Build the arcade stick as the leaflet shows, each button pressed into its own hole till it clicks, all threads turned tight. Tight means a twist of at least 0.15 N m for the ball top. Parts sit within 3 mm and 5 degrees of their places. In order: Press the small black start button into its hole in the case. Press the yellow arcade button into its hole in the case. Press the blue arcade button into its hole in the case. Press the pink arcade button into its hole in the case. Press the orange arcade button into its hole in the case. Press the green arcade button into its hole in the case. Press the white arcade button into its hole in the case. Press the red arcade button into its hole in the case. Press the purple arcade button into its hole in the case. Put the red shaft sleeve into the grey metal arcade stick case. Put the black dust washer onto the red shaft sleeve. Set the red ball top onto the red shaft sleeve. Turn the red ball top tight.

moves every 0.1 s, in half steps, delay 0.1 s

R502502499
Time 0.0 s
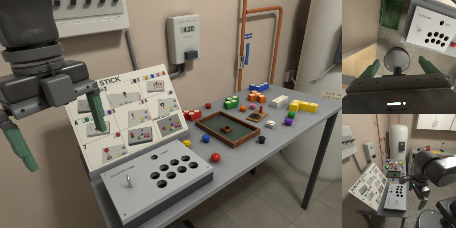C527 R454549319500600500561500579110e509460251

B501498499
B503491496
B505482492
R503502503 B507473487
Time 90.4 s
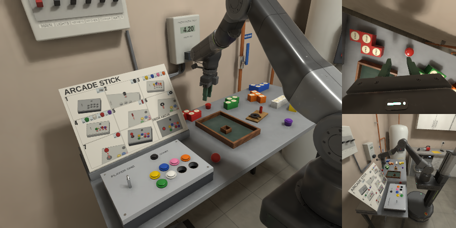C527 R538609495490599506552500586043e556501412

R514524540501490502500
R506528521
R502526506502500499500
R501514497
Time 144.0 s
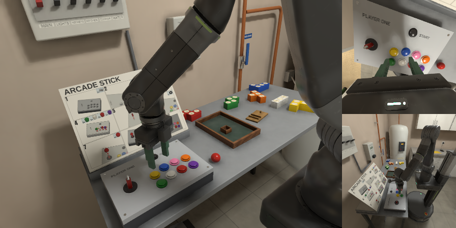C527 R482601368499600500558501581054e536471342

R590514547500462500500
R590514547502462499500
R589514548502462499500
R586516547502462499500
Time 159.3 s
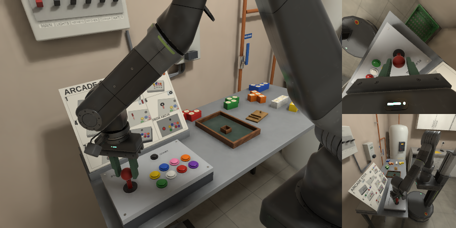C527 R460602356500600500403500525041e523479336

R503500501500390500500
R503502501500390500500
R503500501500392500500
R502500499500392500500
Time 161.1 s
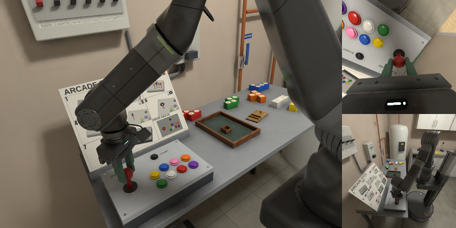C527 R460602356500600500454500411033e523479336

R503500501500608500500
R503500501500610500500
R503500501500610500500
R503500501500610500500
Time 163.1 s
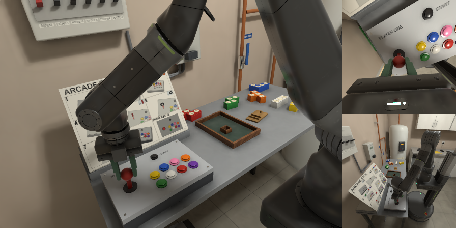C527 R460602356500600500599500511033e523479335

R503500503500610500500
R503500503500608500500
R503500503500608500500
R503500503500610500500
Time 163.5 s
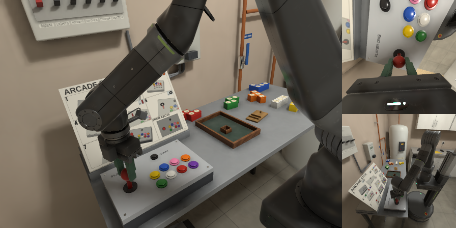C527 R460602356500600500575500434033e523479336

R503500503500610500500
R503500501500580500500
R503498501499536498500
hold
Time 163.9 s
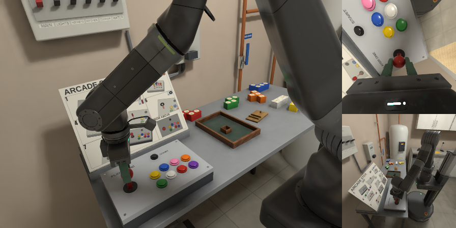C527 R460602356499600500519500402033e523479336

R503498503500500500500
hold
R503500501500500500500
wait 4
R502500499500500500500
hold
hold
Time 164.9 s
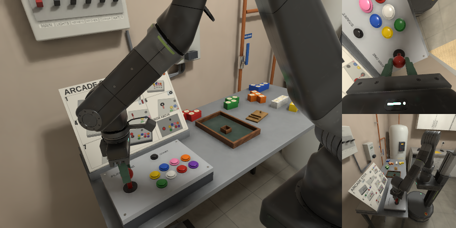C527 R460602356500600500516500401033e523479336

hold
R503500501500500500510
R503500501500500500508
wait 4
R502502499
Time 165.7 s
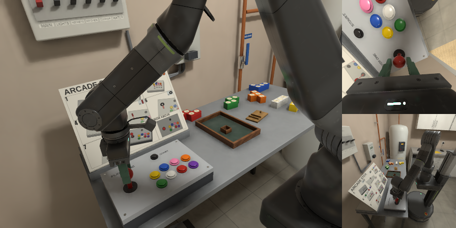C527 R460602356500600500516500401041e523479336

R502502499500498500500
R503502501500484500500
R504500500500444500500
R504500500500408500500
R502500499500392500500
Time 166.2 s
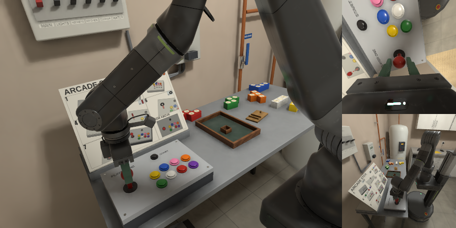C527 R460602356500600500543500410041e523479336

R502502499500390500500
R502502499500390500500
R503500501500390500500
R503500501500392500500
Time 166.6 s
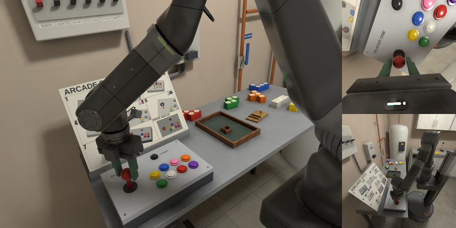C527 R460602356500600500596500471041e523479335

R502500499500392500500
R502500499500390500500
R502500499500390500500
R503502501500390500500
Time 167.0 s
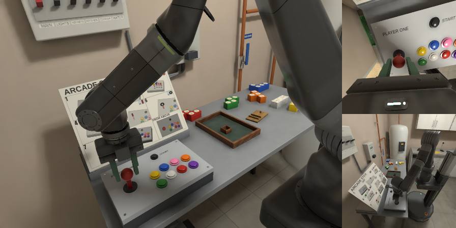C527 R460602356500600500586500551041e523479335

R503502501500390500500
R502500499500392500500
R502500499500392500500
R502500499500390500500
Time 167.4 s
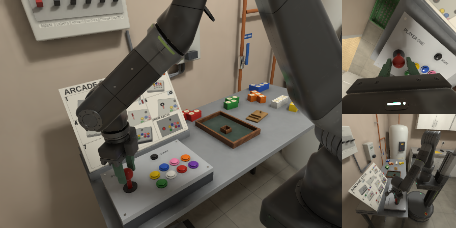C527 R460602356500600500531500595041e523479335

R503502501500390500500
R503502501500390500500
R502500499500392500500
R502500499500392500500
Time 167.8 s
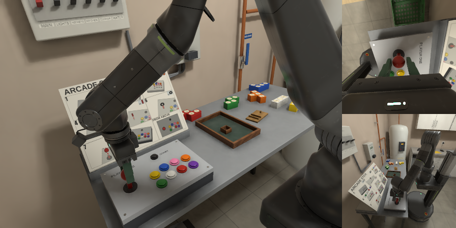C527 R460602356500600500442500581041e523479336

R502500499500390500500
R503502501500390500500
R503502501500390500500
R502500499501392502500
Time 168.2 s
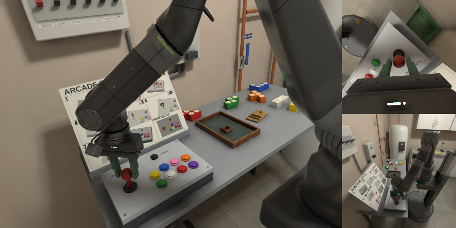C527 R460602356500600500401500512041e523479336

R502500499501392502500
R503500501500390500500
R503502501500390500500
R502502499500390500500
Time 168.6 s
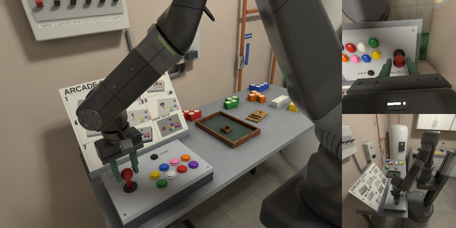C527 R460602356500600500424500435041e523479336

R502500499500404500500
R502500499500446500500
hold
hold
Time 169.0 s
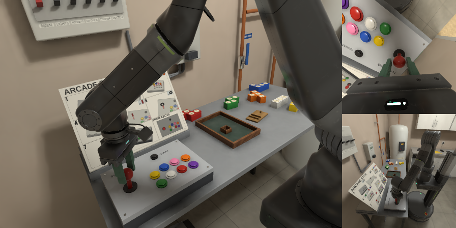C527 R460602356500600500469500405041e523479336

R503500501500500500460
hold
hold
hold
R503500501500502500500
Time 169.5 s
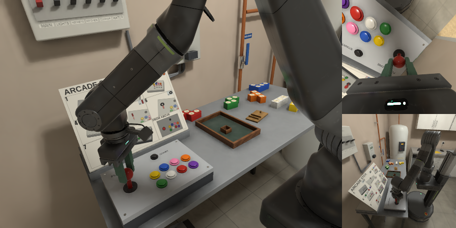C527 R460602356500600500469500405033e523479336

R503500501500534500500
R503500501500578500500
R503500501500602500500
R503500501500608500500
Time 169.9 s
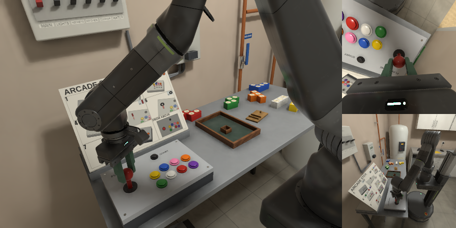C527 R460602356500600500444500417033e523479336

R503500501500610500500
R503500501500610500500
R503500501500610500500
R503500501500610500500
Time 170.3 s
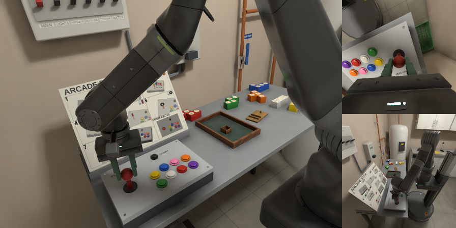C527 R460602356500600500401500484033e523479336

R503500501500610500500
R503500501500610500500
R503500501500610500500
R503500501500610500500
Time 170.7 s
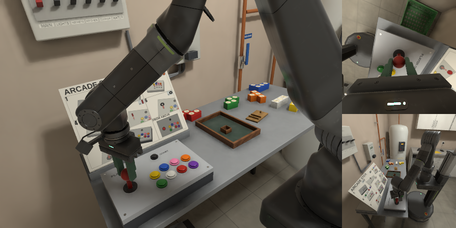C527 R460602356500600500416500554033e523479336

R503500501500610500500
R503500501500608500500
R503500501500608500500
R503500501500610500500
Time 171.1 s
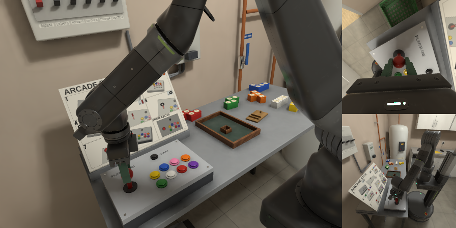C527 R460602356500600500493500600033e523479336

R503500501500610500500
R503500501500610500500
R503500501500610500500
R503500501500608500500
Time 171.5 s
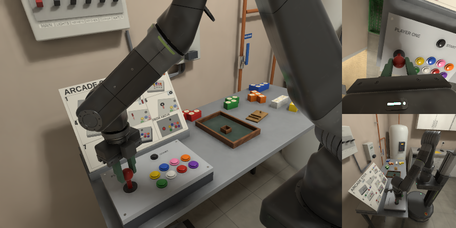C527 R460602356500600500569500572033e523479335

R503500501500608500500
R503500501500610500500
R503500501500610500500
R503500501500610500500
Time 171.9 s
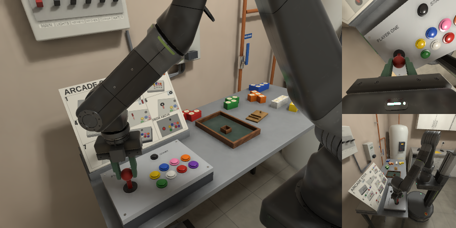C527 R460602356500600500600500498033e523479335

R503500501500610500500
R503500501500608500500
R503500501500608500500
R503500501500608500500
